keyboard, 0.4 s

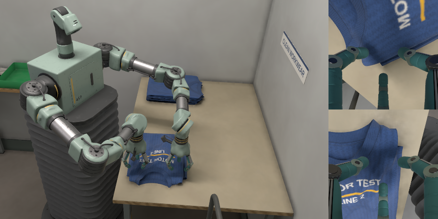R -88 1068 1058, 0 100 1, -84 -1 55, 56, tips 0 -36 147, 31 18 147, -31 18 147. L 108 1068 1051, 0 100 0, 6 0 100, 56, tips 0 36 147, 31 -18 146, -31 -18 147. Base. Camera 1936, 2 58 81, 100 -4 0

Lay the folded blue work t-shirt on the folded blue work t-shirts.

R> f16 L> f16
